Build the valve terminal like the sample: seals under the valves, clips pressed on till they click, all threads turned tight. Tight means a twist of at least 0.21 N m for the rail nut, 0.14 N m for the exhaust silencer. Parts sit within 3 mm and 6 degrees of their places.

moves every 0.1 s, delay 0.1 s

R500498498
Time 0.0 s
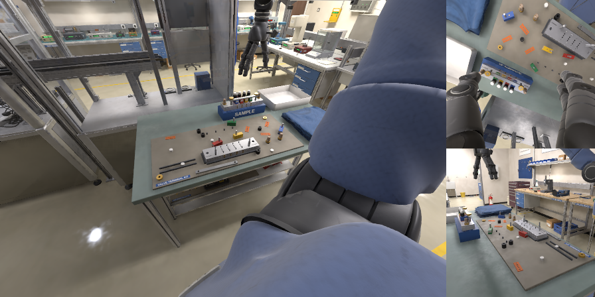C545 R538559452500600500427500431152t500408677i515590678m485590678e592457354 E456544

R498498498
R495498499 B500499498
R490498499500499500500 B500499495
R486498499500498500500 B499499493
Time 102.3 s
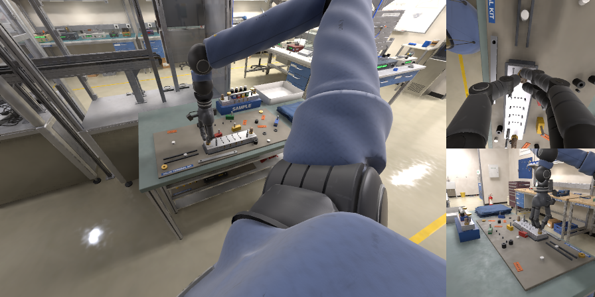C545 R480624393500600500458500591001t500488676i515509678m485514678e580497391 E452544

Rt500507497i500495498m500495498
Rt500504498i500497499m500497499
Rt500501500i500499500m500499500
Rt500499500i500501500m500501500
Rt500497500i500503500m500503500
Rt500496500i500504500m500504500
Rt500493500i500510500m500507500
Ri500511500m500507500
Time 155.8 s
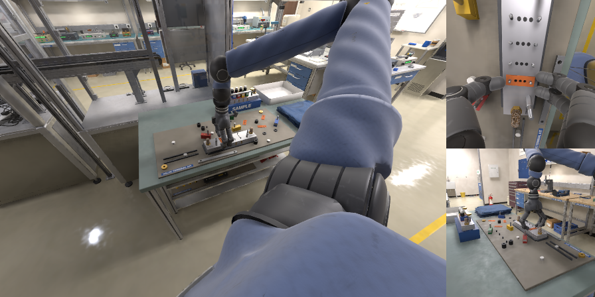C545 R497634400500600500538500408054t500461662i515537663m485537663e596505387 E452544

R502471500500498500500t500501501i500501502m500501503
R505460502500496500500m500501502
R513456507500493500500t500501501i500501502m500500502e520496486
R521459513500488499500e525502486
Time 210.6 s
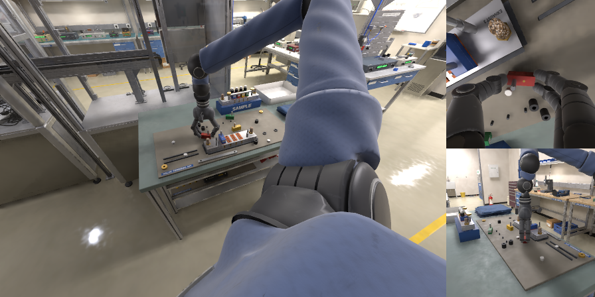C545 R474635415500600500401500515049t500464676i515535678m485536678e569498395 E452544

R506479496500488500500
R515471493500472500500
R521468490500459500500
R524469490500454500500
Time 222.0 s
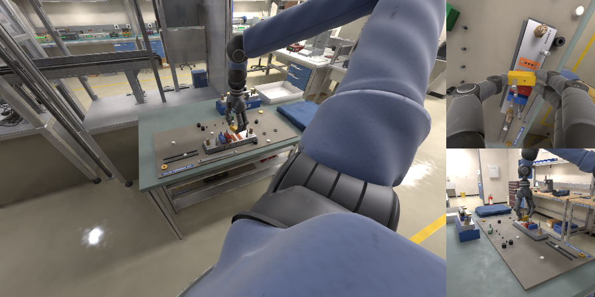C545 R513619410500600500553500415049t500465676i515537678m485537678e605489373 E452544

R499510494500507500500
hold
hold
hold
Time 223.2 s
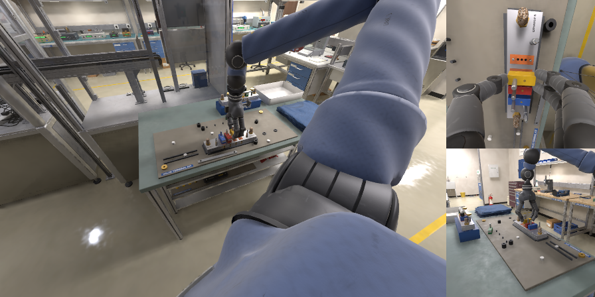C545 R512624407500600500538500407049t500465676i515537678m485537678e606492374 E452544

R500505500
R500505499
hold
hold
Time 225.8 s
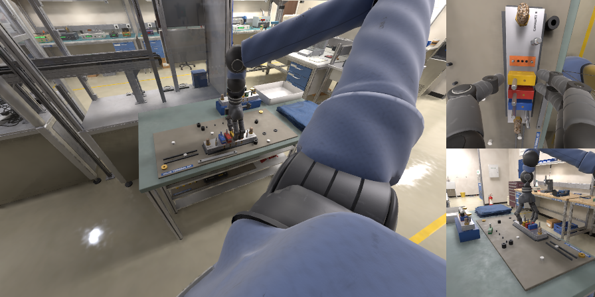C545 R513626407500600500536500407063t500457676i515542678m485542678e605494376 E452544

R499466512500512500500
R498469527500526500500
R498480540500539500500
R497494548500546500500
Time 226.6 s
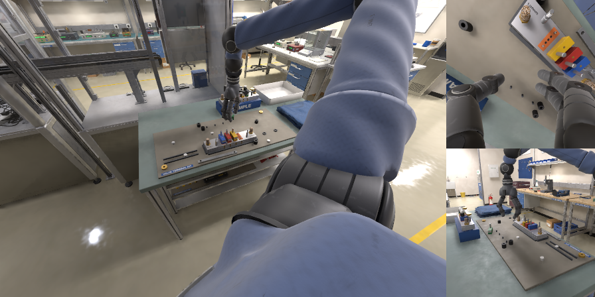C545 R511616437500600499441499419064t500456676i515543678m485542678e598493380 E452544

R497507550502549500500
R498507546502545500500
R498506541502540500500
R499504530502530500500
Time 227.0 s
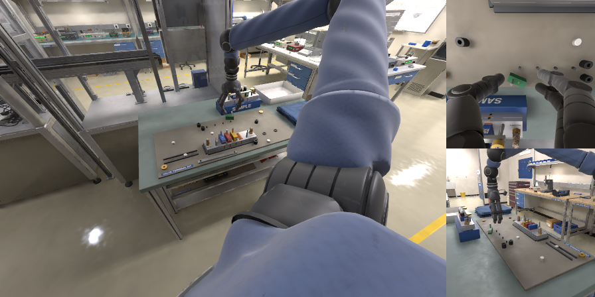C545 R510620458500600499403500475064t500456676i515543678m485542678e587497387 E452544

R499502517501518500500
R500500507501508500500
R500498501
hold
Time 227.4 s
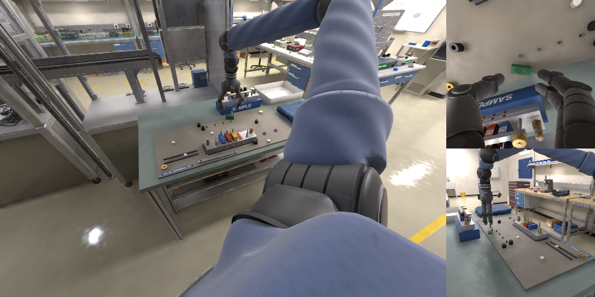C545 R510621465500600499400500499064t500456676i515543678m485542678e582500391 E452544

hold
hold
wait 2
R500504498501501500500
R500510498501503501500
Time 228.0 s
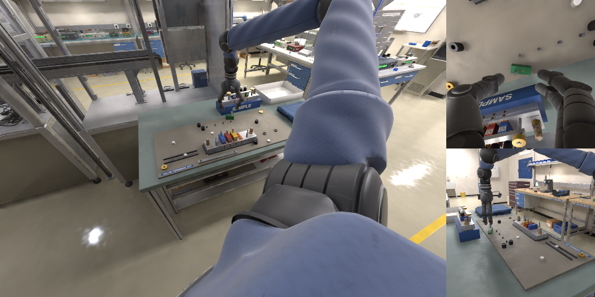C545 R509621465500600500400500499064t500456676i515543678m485542678e582500391 E452544

R500518497500504501500
R500522497500504500500
R500522498
R500519498
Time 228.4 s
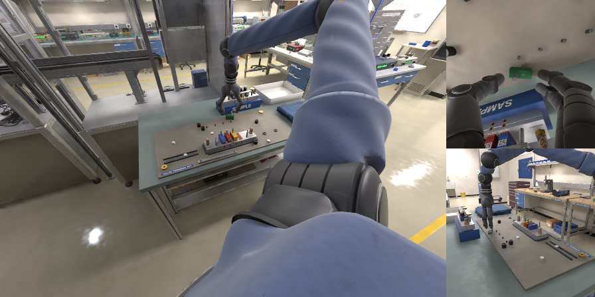C545 R509628465500600500400500504064t500456676i515543678m485542678e582504392 E452544

R501513498
R501508498
hold
hold
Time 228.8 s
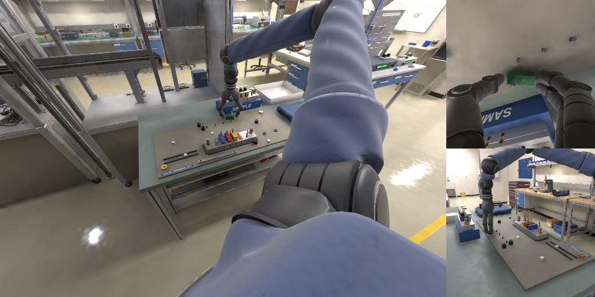C545 R509635465500600500400500504064t500456676i515543678m485542678e582506393 E452544

hold
Rt500505500i500492500m500495500
Ri500490500
Ri500495500m500495500
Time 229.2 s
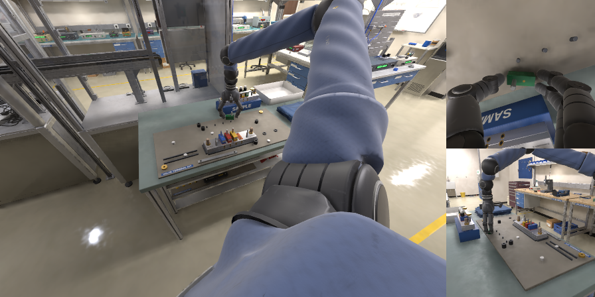C545 R509636465500600500400500504059t500458676i515539678m485540678e582507393 E452544

Rt500505500i500501500m500495500
Rt500500501i500501500m500495500
Rt500506499i500493499m500495499
Rt500513497i500487498m500490498
Rt500520494i500484496m500486496
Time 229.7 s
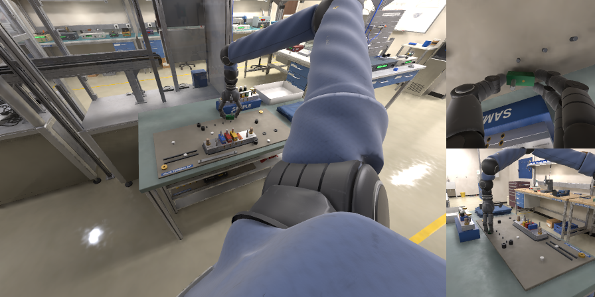C545 R509636465500600500400500504053t500461677i515536678m485536678e582507393 E452544

Rm500486496
Rt500521494i500484496m500485496
Rt500520495
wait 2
R500492498
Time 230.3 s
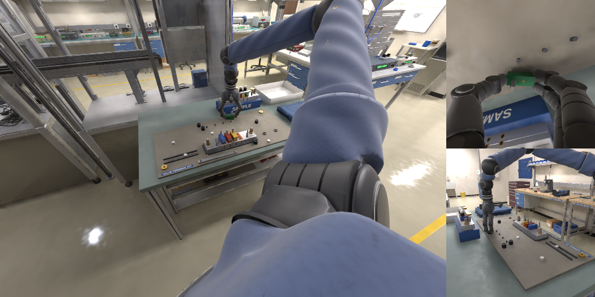C545 R509636465500600500400500504049t500463676i515534678m485535678e582507393 E452544

R500484496500497500500
R502476485500486500500
R505472472500473500500
R507473461500462500500
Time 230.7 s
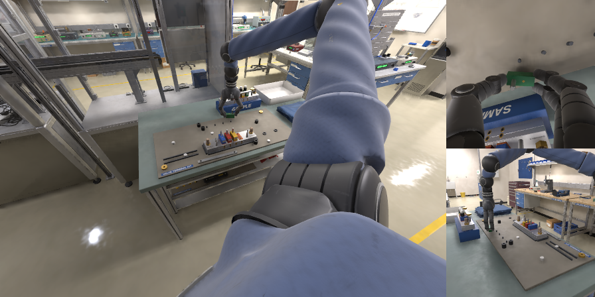C545 R510632464500600500400500501049t500463676i515534678m485535678e584504391 E452544

R508478457500457500500
R509482455499455499500
R509483455499454499500
R508483455499454499500
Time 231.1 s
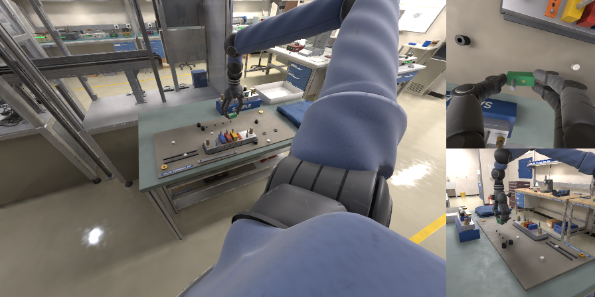C545 R513622446499600501420500441049t500463676i515534678m485535678e596498383 E452544

R509482454499453499500
R510482452499452499500
R510485450499450499500
R509494452499451499500
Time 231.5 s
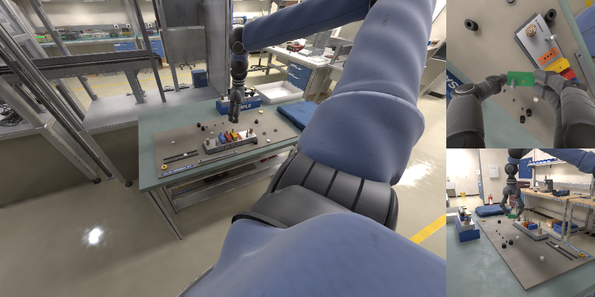C545 R517615427500600501476501403049t500463676i515534678m485535678e606492374 E452544

R507511460498460499500
R506525472498473500500
R503525486499486500500
R501516495500495500500
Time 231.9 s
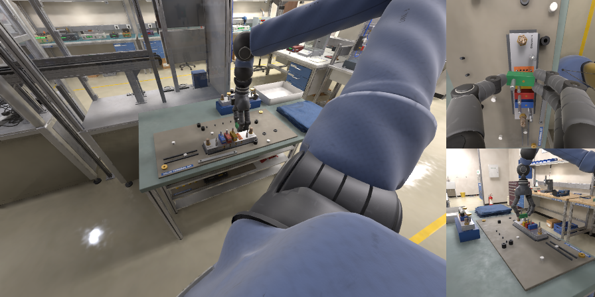C545 R520619412500600500533500406049t500463676i515534678m485535678e611491370 E452544

R500506497
hold
hold
hold
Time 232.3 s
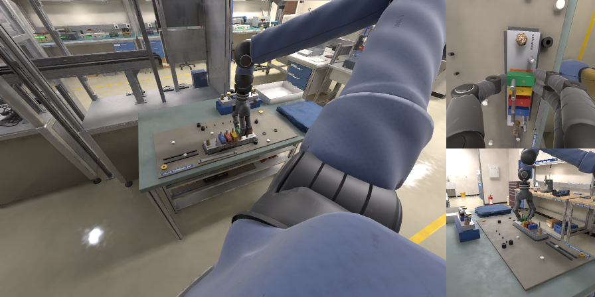C545 R520624410500600500537500407049t500463676i515534678m485535678e612493370 E452544

hold
hold
hold
R500502499
R501505499500501500500
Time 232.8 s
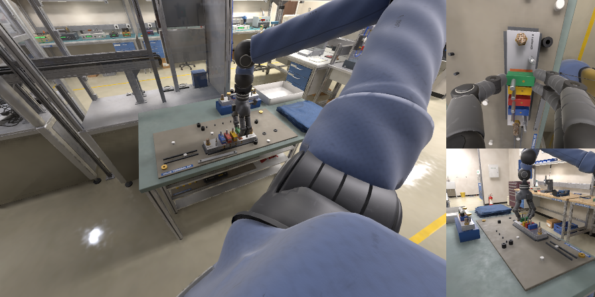C545 R520624410500600500537500407049t500463676i515534678m485535678e612493370 E452544

R501506499
R500504499
R500502498
hold
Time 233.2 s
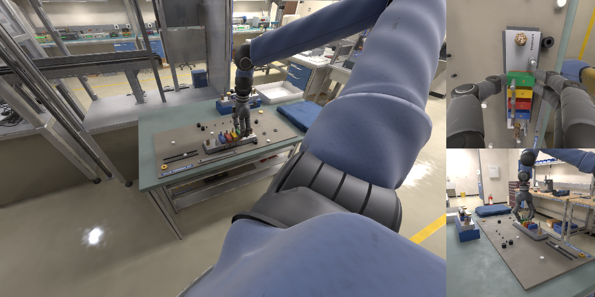C545 R521626410500600500536500407049t500463676i515534678m485535678e612495372 E452544

hold
hold
R500499499
R500500499
R500501499
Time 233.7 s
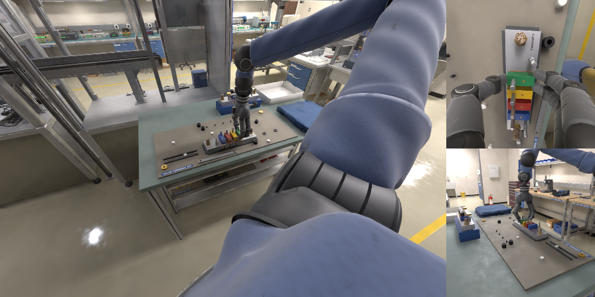C545 R521627410500600500536500407049t500463676i515534678m485535678e612495372 E452544

R500501499
R500501499
hold
hold
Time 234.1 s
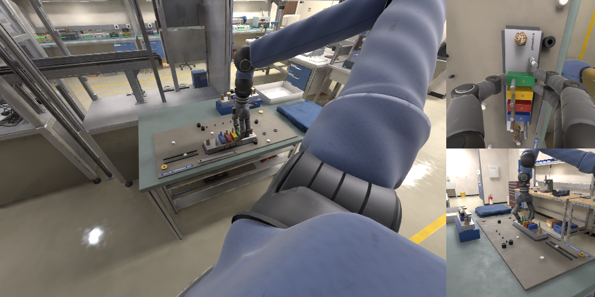C545 R521628410500600500536500407049t500463676i515534678m485535678e612496372 E452544

Rt500510498i500492499m500492499
Rt500499500i500499500m500499500
Rt500498500i500501500m500501500
Rt500497500i500503500m500503500
Rt500497500i500504500m500504500
Rt500497500i500504500
Rt500498500m500503500
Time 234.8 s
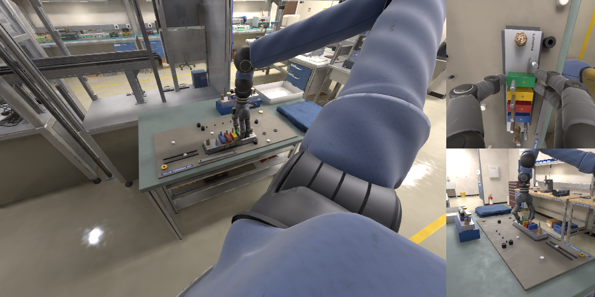C545 R521628410500600500536500407056t500460676i515537678m485538678e612496372 E452544

Ri500503500
Rt500499500
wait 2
R500493498
R500487498
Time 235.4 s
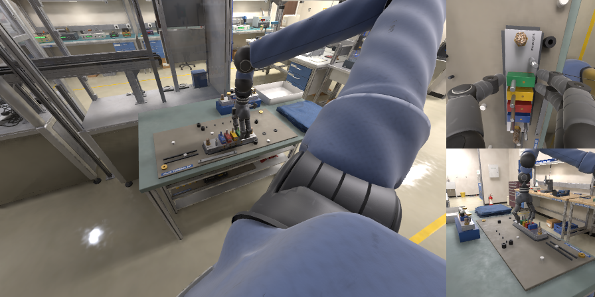C545 R521628410500600500536500407061t500458676i515541678m485541678e612496372 E452544

R499478499
R499472499
R500475499
R500483499
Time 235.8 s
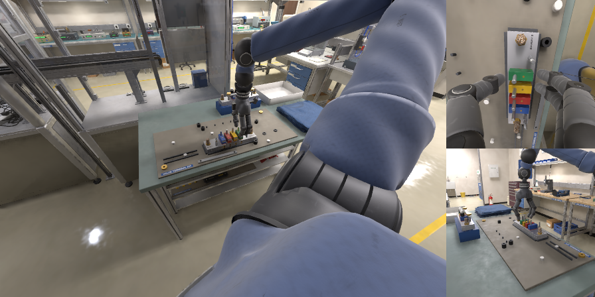C545 R520620410500600500536500407061t500457676i515541678m485541678e612492369 E452544

R500492499
R500496499
hold
hold
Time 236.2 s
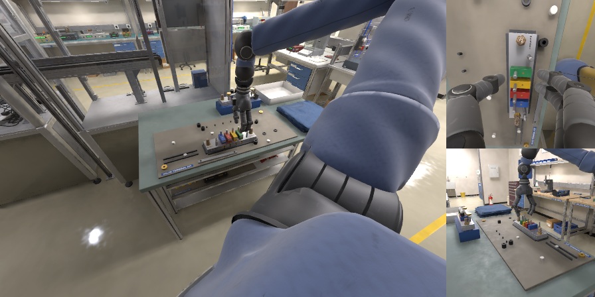C545 R521616410500600500536500407061t500457676i515541678m485541678e612489368 E452544

Rt500497501i500503501m500503501
Rt500485504i500514503m500515503
Rt500472505i500529504m500529504
Rt500460501i500541500m500541500
Rt500466497i500531498
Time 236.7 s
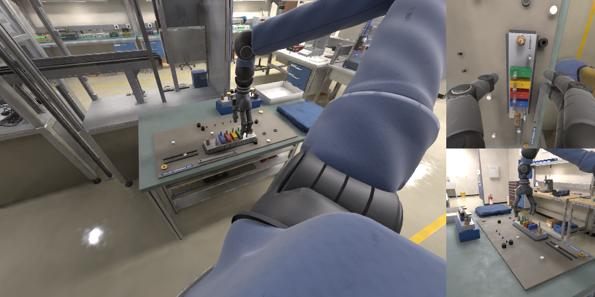C545 R521616410500600500536500407103t500437681i515562682m485562682e612489368 E452544

Rt500481497i500521496m500521496
Rt500489496
Rt500495498
Rt500498498
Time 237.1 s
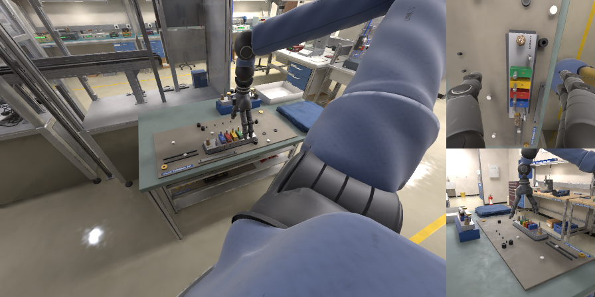C545 R521616410500600500536500407152t500409677i515589679m485589679e612489368 E452544

R500497499t500509500i500493500m500493500
R500493499t500512500i500489499m500489499
R497489496t500512500i500490499m500489499
R491487491t500509499i500490499m500490499
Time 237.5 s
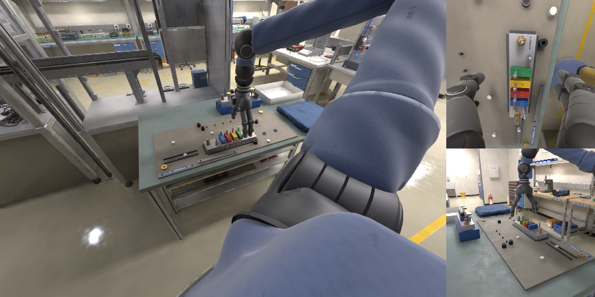C545 R521615410500600500536500407140t500418677i515580679m485580679e612489367 E452544

R485490486t500507500i500489500m500488500
R480495483t500506500i500488500m500488500
R478499480t500506500i500488500m500488500
R477501479t500507500i500488500m500488500
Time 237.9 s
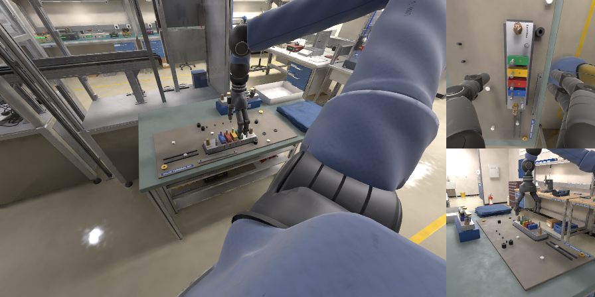C545 R514612405500600500536500407118t500427677i515567678m485567678e609486368 E452544

R477501479t500507500i500488500m500488500
R477500479t500508500i500488500m500488500
R477500479499501501500t500509500i500488500m500488499
R477500479t500509500i500488494m500488493
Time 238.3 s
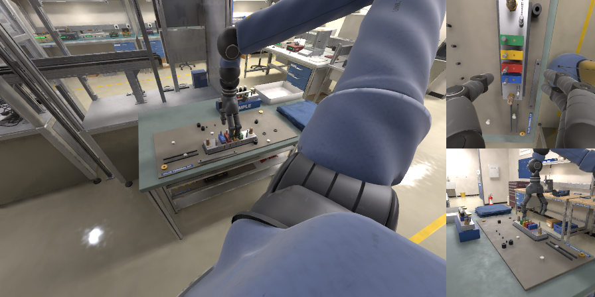C545 R504613396501600500536500407094t500436677i515553678m485552678e602484372 E452544

R477501479t500509500i500488489m500488488
R477501479t500509500i500487483m500487484
R477500479t500510499i500489487m500489488
R477500479t500512492i500489493m500489494
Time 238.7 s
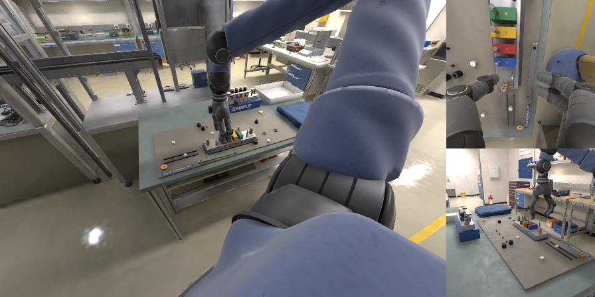C545 R494614388500600500535500406066t500447677i515536664m485535664e593481375 E452544

R477500479t500512487i500490498m500491498
R477501479t500512484i500495500m500495500
R477502479t500511489i500496500m500496500
R478504479500501501500t500509494m500498500
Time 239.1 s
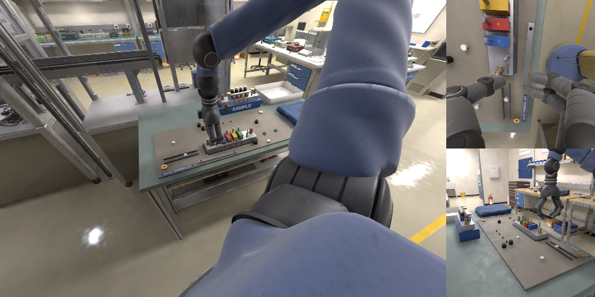C545 R485615380500600500535500406040t500463662i515526660m485526660e581476378 E452544

R480508481t500507498
R482515483t500505500
R487520487t500504500
R492522492t500503500
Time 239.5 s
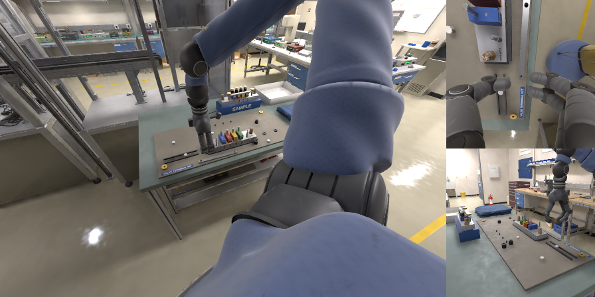C545 R477620372500600500535500406030t500472658i515524660m485524660e568474381 E452544

R496519495t500502500
R499513497
R500506498
hold
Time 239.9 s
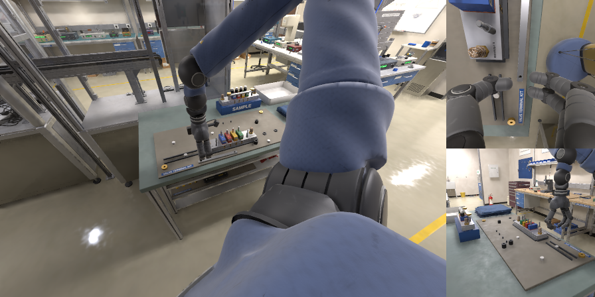C545 R475628371500600500535500406027t500474658i515524660m485524660e562477385 E452544

R500499498500500500500
hold
hold
hold
hold
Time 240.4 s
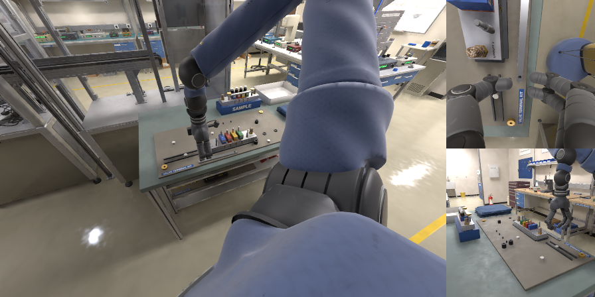C545 R475628371500600500535500406027t500474658i515524660m485524660e561477385 E452544

hold
R500504499
R501511499
R501520499
R501526499500501500500
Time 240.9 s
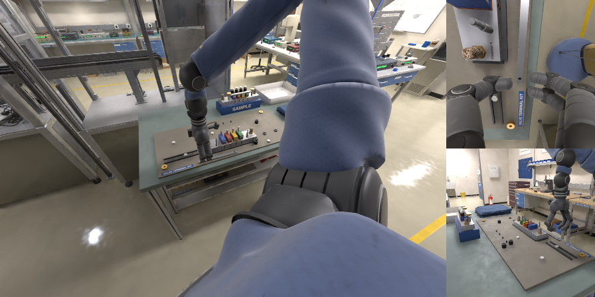C545 R475631371500600500535500406027t500474658i515524660m485524660e560479387 E452544

R501525499
R500519499
R500513498
R500508498
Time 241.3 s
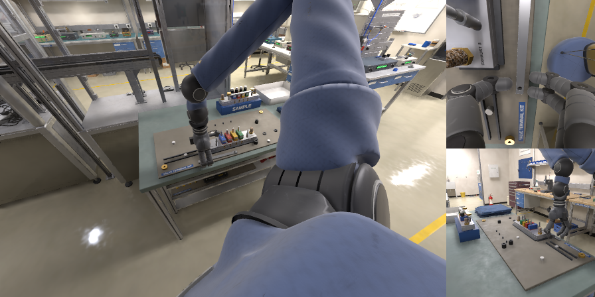C545 R475642371500600499534499406027t500474658i515524660m485524660e555484391 E452544

hold
R500500499
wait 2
Rt500504500i500495500m500496500
R500499499
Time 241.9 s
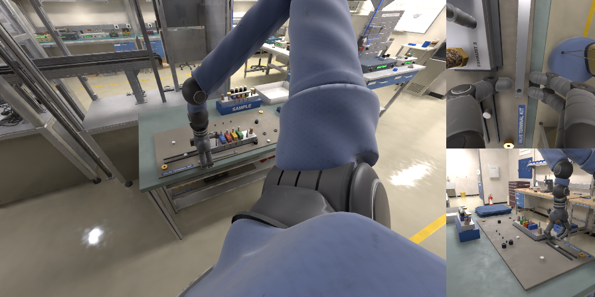C545 R475643371500600500534500406027t500475658i515524660m485524660e554486392 E452544

Ri500499500m500496501
Rt500503500i500500499m500496500
Rt500503500m500495500
hold
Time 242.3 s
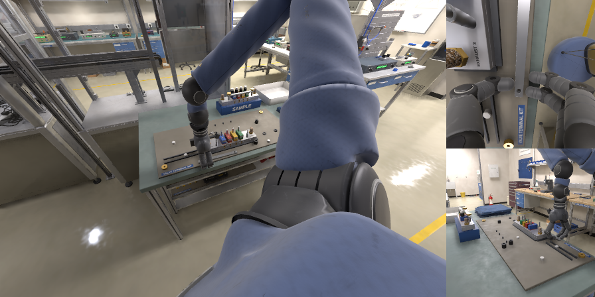C545 R476643371500600500534500406021t500478658i515524661m485520660e554486392 E452544

Rt500503500m500495500
Rm500495501
Rt500498500m500500501
Rt500504497i500494498m500496497
Rt500511493i500489495m500491494
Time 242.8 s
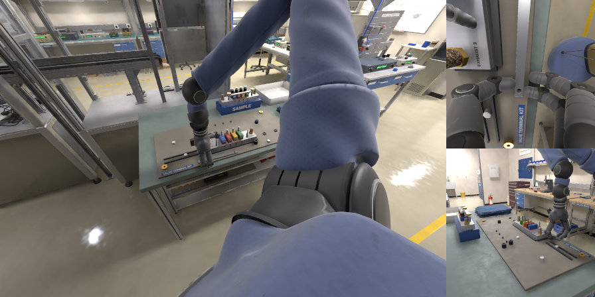C545 R475643371500600500534500406017t500480658i515524660m485515660e554486392 E452544

Rt500516491i500486494m500487493
hold
Rt500515493i500493498m500485493
Rt500515492i500492497m500484493
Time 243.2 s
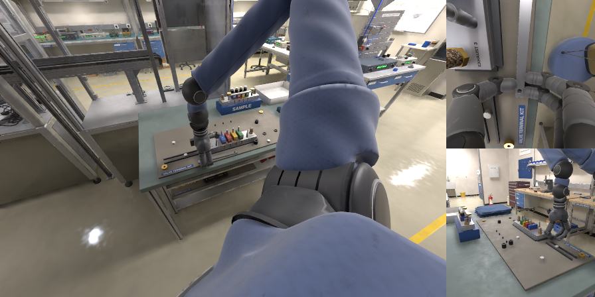C545 R475643371500600500534500406010t500483657i515515657m485515659e554486392 E452544

Ri500491497
Rt500515491i500491496
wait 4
R499498498
R497497497
R492497495t500517490i500490495m500483491
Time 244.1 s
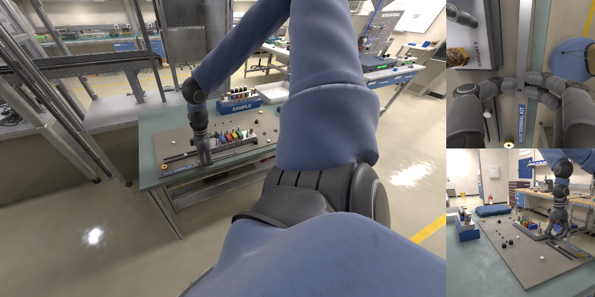C545 R475643371500600500534500406009t500483658i515515658m485515660e554485392 E452544

R486498493500499500500
R483498492
R483498492500499500500
R483498492
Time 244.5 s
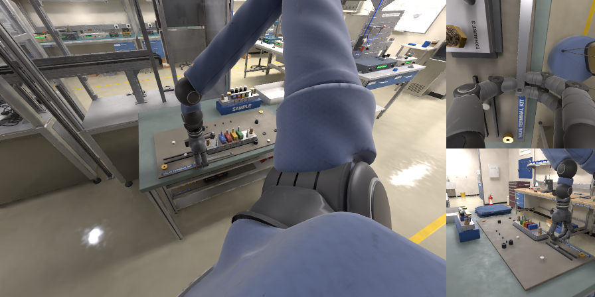C545 R470642369500600500535500406009t500484658i515515658m485515661e548484392 E452544

R484498492500499500500
R484498491e490510506
R484498492500499501500e496518509
R488500494500499501500e497515508
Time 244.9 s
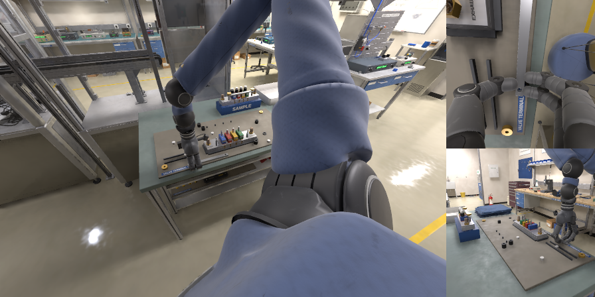C545 R463642366500600500536500407009t500484658i515515658m485515661e540484392 E452544

R492501496e495509505
Re496504502
Rt500516490i500489494m500482490
hold
